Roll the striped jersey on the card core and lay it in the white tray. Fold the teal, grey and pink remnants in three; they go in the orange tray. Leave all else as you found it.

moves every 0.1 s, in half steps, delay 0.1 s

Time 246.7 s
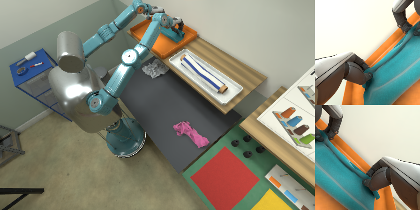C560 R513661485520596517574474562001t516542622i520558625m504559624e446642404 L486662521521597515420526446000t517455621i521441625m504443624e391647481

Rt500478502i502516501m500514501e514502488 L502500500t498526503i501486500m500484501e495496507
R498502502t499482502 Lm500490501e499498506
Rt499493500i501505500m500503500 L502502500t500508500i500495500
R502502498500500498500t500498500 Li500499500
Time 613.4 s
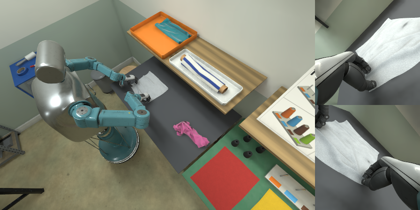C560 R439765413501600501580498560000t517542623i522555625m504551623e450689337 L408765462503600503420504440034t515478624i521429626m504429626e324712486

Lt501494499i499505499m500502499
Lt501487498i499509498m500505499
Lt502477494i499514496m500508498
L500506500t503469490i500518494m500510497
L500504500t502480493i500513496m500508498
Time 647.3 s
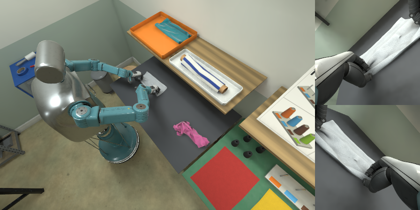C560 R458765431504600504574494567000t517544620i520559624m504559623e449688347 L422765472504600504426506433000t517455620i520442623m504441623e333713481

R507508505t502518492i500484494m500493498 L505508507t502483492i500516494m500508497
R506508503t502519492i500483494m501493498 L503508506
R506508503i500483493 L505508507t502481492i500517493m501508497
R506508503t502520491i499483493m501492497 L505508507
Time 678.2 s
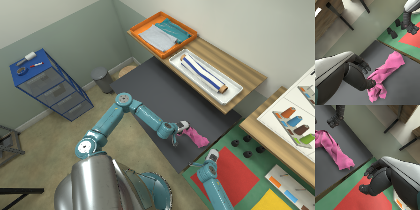C560 R546738291506600507562491578030t515524624i521569625m504569625e543675198 L510732332507600505420509441030t515476624i521431625m504431625e427675357

hold
hold
R500500500501502504500t500502500m500499500
R500502500505504509500t501512498i500493499m500496499
R502502500508506515500t500503500i500499500m500499500
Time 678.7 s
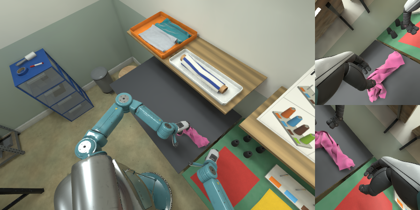C560 R546738291503600508563492577026t516527624i521567625m504568625e543676198 L510732332507600505420509441030t515476624i521431625m504431625e428675357

R502504500509508519500t501513497i500492498m500495498
R502504502511510524500t499495501i500502501m500500501
R502508502513510526500
R501510504515510526500m500502501
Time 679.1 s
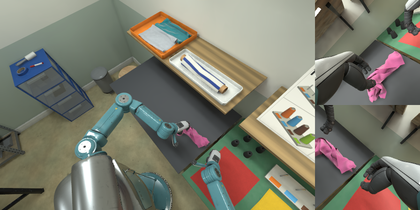C560 R545739292487598516569497572021t515530624i521566625m504567625e543678195 L510732332507600505420509440030t515476624i521431625m504431625e427675357

R499510506515512526500
R499514504513512526500
R499514506515510526500
R497516506515510526500e497512492
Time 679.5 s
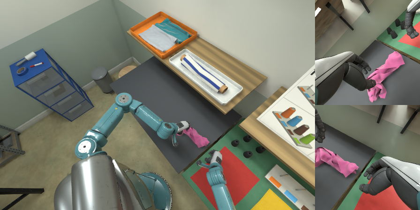C560 R544742293470592527574505567025t515526624i521567626m504567625e542682192 L510732332507600505420509440030t515476624i521431625m504431625e427675357

R497514506515512526500
R499516506513512526500
R497518508513512526500
R497518508513512524500
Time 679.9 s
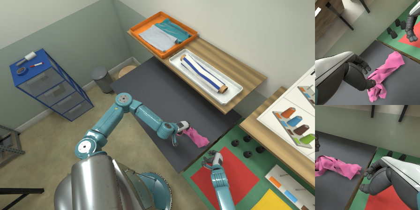C560 R543745295456581538578514561025t515526624i521567626m504567625e541685191 L510732332507600505420509440030t515476624i521431625m504431625e427675357

R497518508515512524500
R495522509515512524500
R495524509513514524500
R494524511513514524500
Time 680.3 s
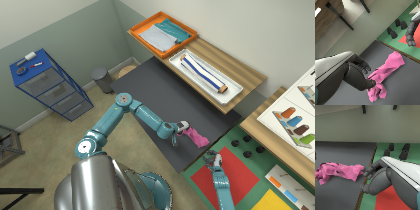C560 R542749298447568550580522555025t515526624i521567626m504567625e540690190 L510732332507600505420509440030t515476624i521431625m504431625e428675357

R492526513513514526500
R492530515513516526500
R492532515511516522500
R490532517510512515500
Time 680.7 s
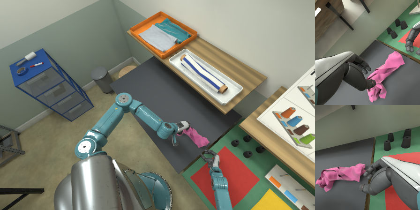C560 R540754301442553562581533549026t515526624i521567626m504567625e537697192 L510732332507600505420509440030t515476624i521431625m504431625e428675357

R491530519509510509500
R493524519505508505500
R496518514504506503500
R497510508
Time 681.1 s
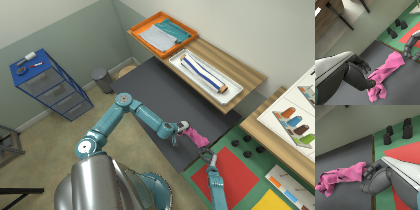C560 R538759305443547567582535546026t515526624i521567626m504567625e534702195 L510732332507600505420509440030t515476624i521431625m504431625e428675357

R500504502
hold
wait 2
R500500502
R499502504
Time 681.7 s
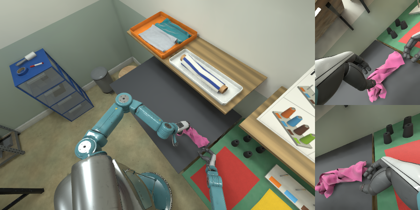C560 R538759305443547568582535545026t515526624i521567626m504567625e534703195 L510732332507600505420509440030t515476624i521431625m504431625e428675357

R499502508
R499502510
R498502512
R498502512500502498500
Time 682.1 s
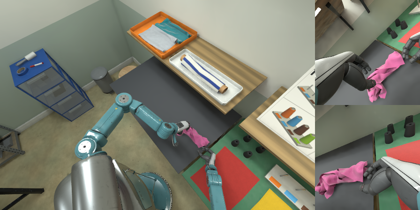C560 R538760307443547568582535546026t515526624i521567626m504567625e533703197 L510732332507600505420509440030t515476624i521431625m504431625e428675357

R498500512
R496500512
R496498514
R494500513e500496514
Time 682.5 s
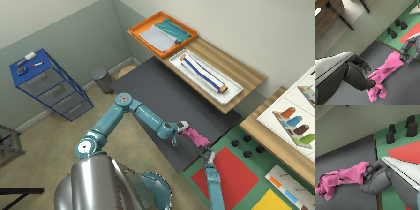C560 R537760310444547568583534545026t515526624i521567626m504567625e532705199 L510732332507600505420509440030t515476624i521431625m504431625e428675357

R494500511e500496512
R494498511e499500510
R495498509e497504508
R495498509e497504506
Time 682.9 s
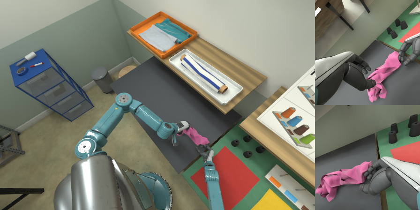C560 R536760312444547568583534545026t515526624i521567626m504567625e532705201 L510732332507600505420509440030t515476624i521431625m504431625e428675357

R497498508e497502506
R497498506e497502504
Re500500502
hold
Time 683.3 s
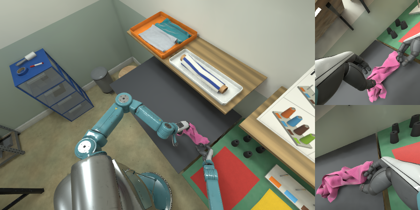C560 R535759313444547568583534545026t515526624i521567626m504567625e531705202 L510732332507600505420509440030t515476624i521431625m504431625e427675357

hold
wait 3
R500500500498502502500
R498498500497504506500
R496498499497508508500
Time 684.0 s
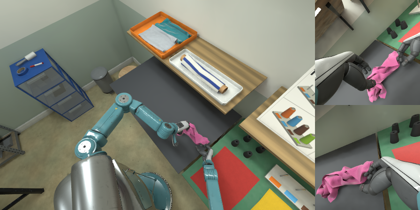C560 R535759313444547568583535544026t515526624i521567626m504567625e531705202 L510732332507600505420509440030t515476624i521431625m504431625e428675357

R496500497497510510500
R496500497494512511500
R498498500494514513500
R496498501494514515500
